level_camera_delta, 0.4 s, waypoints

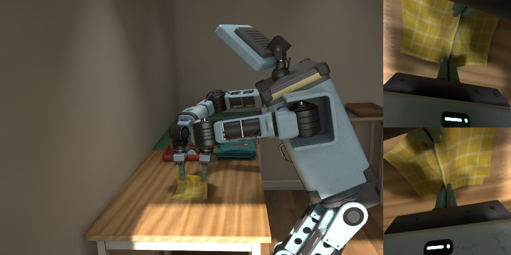R -76 593 1598, 1 100 -2, -13 -2 -99, 2. L 21 593 1586, -12 99 2, 12 0 99, 2. Base. Camera 1430, -1 22 98, 100 6 0

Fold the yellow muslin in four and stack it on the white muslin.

R500472502500500497498 L500472500500500499498 B500500500
